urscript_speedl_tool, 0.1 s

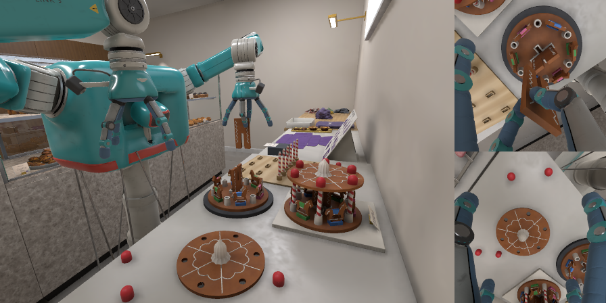R -168 88 412, 0 100 -1, 46 1 89, 126, tips 0 -73 123, 72 0 123, 0 72 123, -72 0 123. L 56 108 714, 0 100 0, -37 0 -93, 3, tips 0 8 123, 75 0 122, 0 -8 123, -75 0 122. Base. Camera 1224, -1 27 96, 100 5 0

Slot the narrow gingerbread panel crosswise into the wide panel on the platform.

speedl(in_tool([0.000, 0.000, 0.000, 0.00, 0.00, 0.00]), a=5) # right
rq_move(0) # right
set_thumb([0.000, 0.000, 0.000]) # right
set_index([0.000, 0.000, 0.000]) # right
set_middle([0.000, 0.000, 0.000]) # right
set_ring([0.000, 0.000, 0.000]) # right
speedl(in_tool([-0.032, 0.027, 0.123, 0.04, -0.08, 0.15]), a=5) # left
rq_move(255) # left
set_thumb([0.000, 0.000, 0.000]) # left
set_index([0.000, 0.000, 0.000]) # left
set_middle([0.000, 0.000, 0.000]) # left
set_ring([0.000, 0.000, 0.000]) # left
set_base([0.000, 0.000, 0.00])
